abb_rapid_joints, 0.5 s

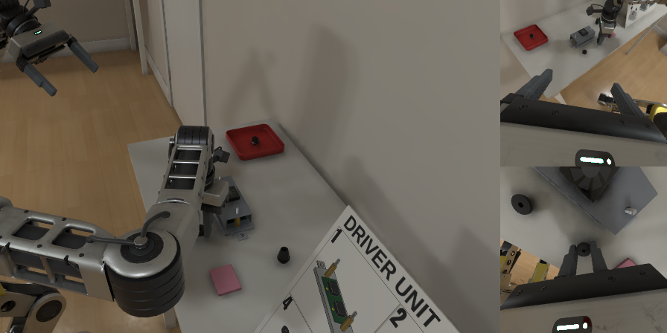R joints 94 65 -94 109 -88 89 16, 414 -297 826, 0 0 -100, 47 -88 0, 24. L joints 73 43 -34 125 -82 83 6, 370 65 1048, 27 -73 -63, -95 -31 -5, 110. Torso joints 275. Camera 35 -808 1450, 57 56 -59, 71 -70 2
T_ROB_R: MoveAbsJ [94.3,65.0,-94.1,109.2,-88.3,89.1,16.0], vmax, fine, tool0;
T_ROB_R: g_MoveTo 24.1;
T_ROB_L: MoveAbsJ [73.1,43.4,-33.6,125.2,-82.2,83.1,5.6], vmax, fine, tool0;
T_ROB_L: g_MoveTo 110.0;
Set_torso [275.2];

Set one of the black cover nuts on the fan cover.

T_ROB_R: MoveAbsJ [98.3,62.5,-91.5,102.8,-84.8,94.8,-7.6], vmax, fine, tool0;
T_ROB_R: g_MoveTo 0.0;
T_ROB_L: MoveAbsJ [73.7,43.4,-33.9,124.9,-81.9,83.1,5.7], vmax, fine, tool0;
Set_torso [273.3];
